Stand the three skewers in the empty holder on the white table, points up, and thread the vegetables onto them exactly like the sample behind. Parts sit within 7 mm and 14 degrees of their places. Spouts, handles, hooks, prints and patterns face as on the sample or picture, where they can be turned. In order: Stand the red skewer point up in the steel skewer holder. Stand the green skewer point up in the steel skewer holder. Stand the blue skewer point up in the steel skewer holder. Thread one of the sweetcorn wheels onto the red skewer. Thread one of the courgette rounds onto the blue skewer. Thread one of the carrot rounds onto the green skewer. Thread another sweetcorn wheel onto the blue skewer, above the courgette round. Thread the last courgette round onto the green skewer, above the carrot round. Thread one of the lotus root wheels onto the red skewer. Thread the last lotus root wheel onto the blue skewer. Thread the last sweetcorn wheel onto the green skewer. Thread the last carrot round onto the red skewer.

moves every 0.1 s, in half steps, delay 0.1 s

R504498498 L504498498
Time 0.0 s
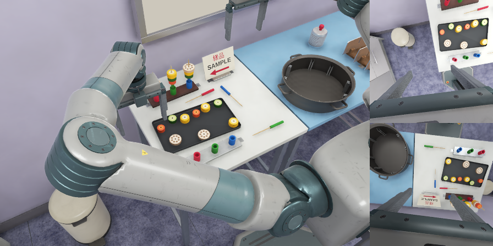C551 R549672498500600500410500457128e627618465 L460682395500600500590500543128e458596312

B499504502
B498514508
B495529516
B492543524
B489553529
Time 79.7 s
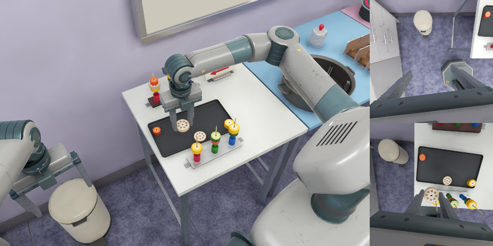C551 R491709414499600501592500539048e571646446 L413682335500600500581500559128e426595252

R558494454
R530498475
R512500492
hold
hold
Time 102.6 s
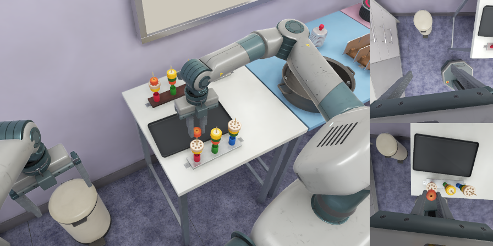C551 R502706405500600500592500539031e576643447 L413682335500600500581500559128e426596252

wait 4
R504498498
hold
hold
R504510498
R504524500
R504538500
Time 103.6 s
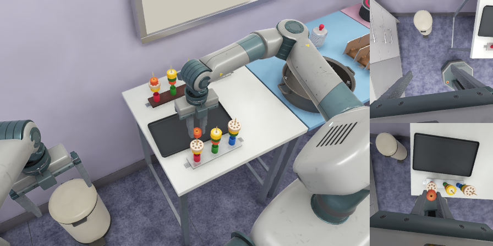C551 R502707405500600500592500539031e576643447 L413682335500600500581500559128e426596252

R503542501
R504534500
R504532500
hold
hold
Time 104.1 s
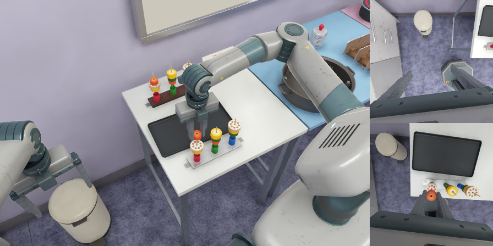C551 R502710405499600500592501539031e576645447 L413682334500600500581500559128e426596253

R504526500
hold
R504518500500500500500
R504506498
R502500499500500500511
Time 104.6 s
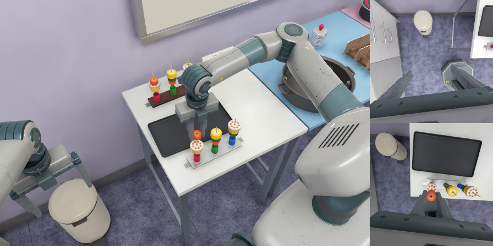C551 R502711405499600500592501539031e576646447 L413682335500600500581500559128e426596253

R502498499
hold
hold
R506482499
R507462501
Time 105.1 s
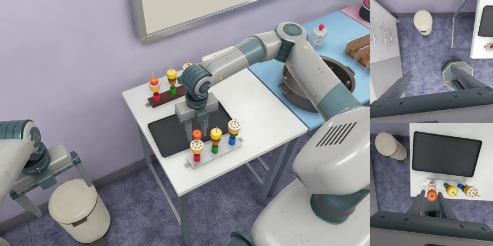C551 R502711405499600500592500539042e576645447 L413682335500600500581500559128e426596252

R508454503
R507464501
hold
hold
hold
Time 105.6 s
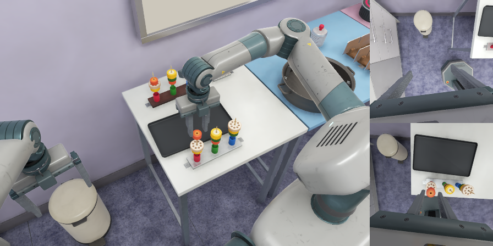C551 R503704405499600500592500539042e577642447 L413682335500600500581500559128e426596252

R503498501499500498473
hold
hold
hold
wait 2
R502514499
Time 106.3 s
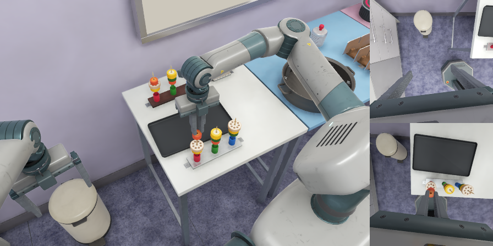C551 R503704405500600500592500539015e576642447 L413682335500600500581500559128e426596252

R502532499
R502560499
R503578501
R505604502
R504614505
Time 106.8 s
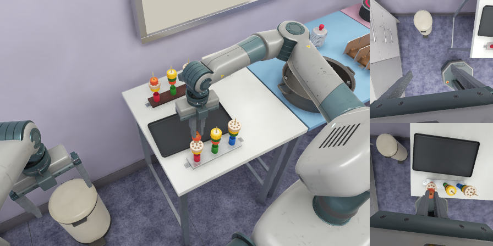C551 R502710405499600501592501539015e576644447 L414682334500600500581500559128e426596252

R504598503
R504574503
R506538499
R506510499
R506506499
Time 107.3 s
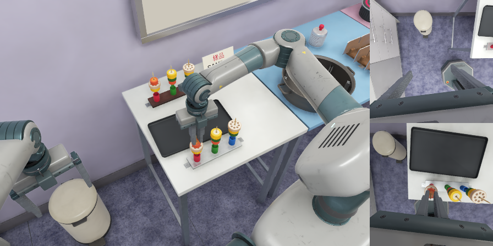C551 R502720405499600500592501539015e576652448 L413682335500600500581500559128e426596253

hold
R506506499500500500500
hold
hold
hold
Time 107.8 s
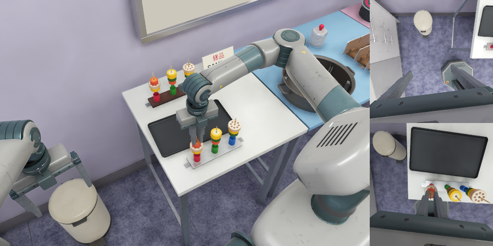C551 R502720405499600500592501539015e576652448 L413682335500600500581500559128e426596252

hold
R504496500499500498515
R503488505
R492476526
R482468551
R473460573e504478500
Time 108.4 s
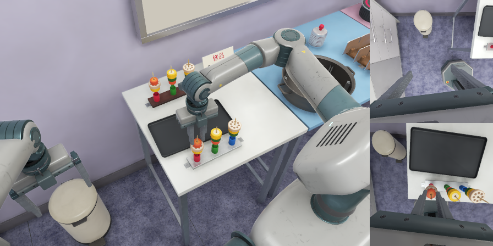C551 R502718407500600500592500539030e576651448 L413682335500600500581500559128e426596252

R467456584e499476498
R463448589e496468495
R465444588501500502540e490470494
R468444577501500502540e488472493
R476450565501500502540e486482494
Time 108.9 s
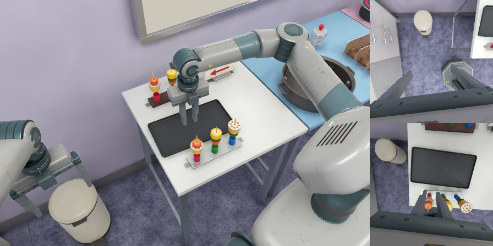C551 R495709423500600499592500539039e577645447 L413682335500600500581500559128e426596252

R486466540501500502540e487490495
R494484520503500501538e492496497
hold
hold
hold
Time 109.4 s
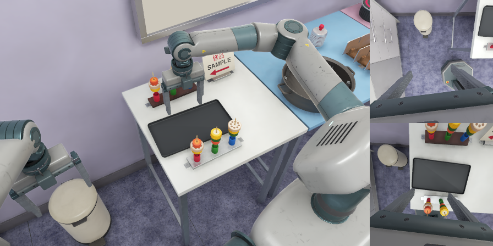C551 R491703432500600500592500539110e575642447 L413682335500600500581500559128e426596252

hold
hold
hold
hold
hold
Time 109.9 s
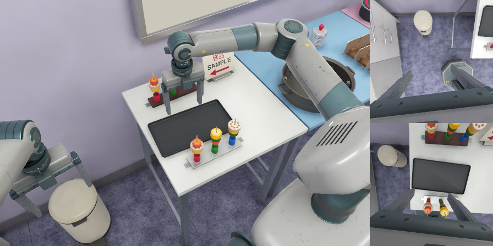C551 R491703432500600500592500539110e575642447 L413682335500600500581500559128e426596252

hold
hold
hold
hold
hold
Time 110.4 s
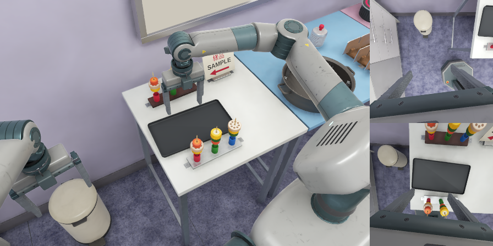C551 R491703432500600500592500539110e575642447 L413682335500600500581500559128e426596252

done
